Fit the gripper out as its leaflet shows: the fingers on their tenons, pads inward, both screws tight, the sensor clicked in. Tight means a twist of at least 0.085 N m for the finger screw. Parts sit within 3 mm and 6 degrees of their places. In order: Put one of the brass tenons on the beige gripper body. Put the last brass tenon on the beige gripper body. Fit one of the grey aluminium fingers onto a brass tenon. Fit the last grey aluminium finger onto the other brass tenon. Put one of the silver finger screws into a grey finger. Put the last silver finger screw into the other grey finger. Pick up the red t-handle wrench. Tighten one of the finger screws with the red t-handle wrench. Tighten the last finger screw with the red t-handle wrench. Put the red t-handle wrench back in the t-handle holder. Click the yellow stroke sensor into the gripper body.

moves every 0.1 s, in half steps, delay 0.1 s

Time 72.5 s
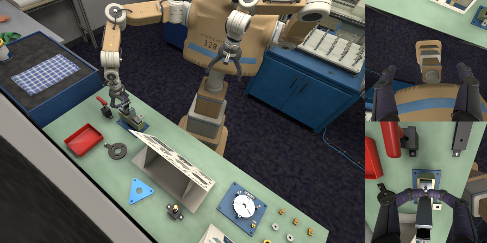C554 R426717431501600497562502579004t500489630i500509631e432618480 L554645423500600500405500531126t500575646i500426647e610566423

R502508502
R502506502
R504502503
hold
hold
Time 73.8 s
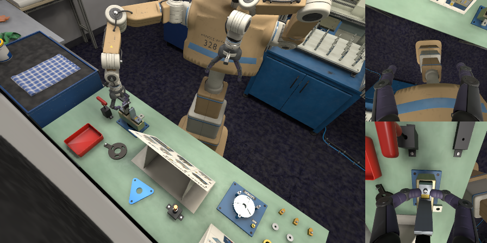C554 R426720431501600497562502579017t500482631i500516631e432619479 L554645423500600500405500531126t500575646i500426647e610566423

hold
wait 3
R504472503500504500500t500499500i500501500
R501452504500512500500
R498462514500542500500
R497482524500574500500
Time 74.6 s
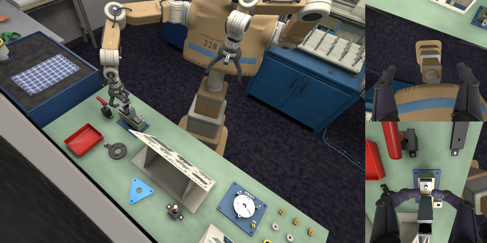C554 R425713432500600496572502569019t500482630i500517631e431617483 L554645423500600500405500531126t500575646i500426647e610566423

R491492535500594500500
R487496547498604498500
R483498558498608498500
R481496564500608498500
R478496568500608498500
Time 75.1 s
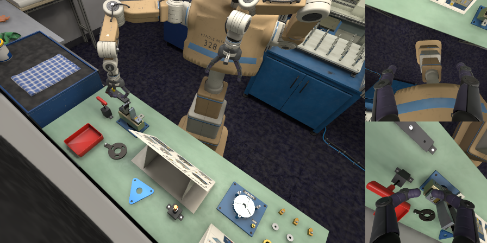C554 R420713447497600497595501470020t500482631i500518631e426620496 L554645423500600500405500531126t500575646i500426647e610566423

R478496568500608498500
R478498568500610498500e496502552
R478498568500612498500e495500548
R478504566498610498500
R478516566498610498500
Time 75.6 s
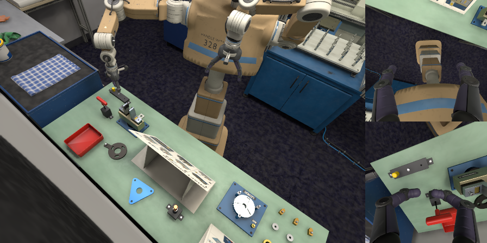C554 R414713463497600499532500405020t500482631i500518631e425622512 L554645423500600500405500531126t500575646i500426647e610566423

R481540558501608496500
R485562548501608496500
R491576535500596498500
R495576523498578498500
R498558514498546500500
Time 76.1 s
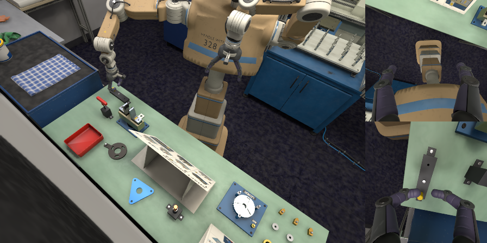C554 R409733475500600501441501419020t500481631i500518631e426627514 L554645423500600500405500531126t500575646i500426647e610566423

R501536506498518500500
R504514503
hold
hold
hold
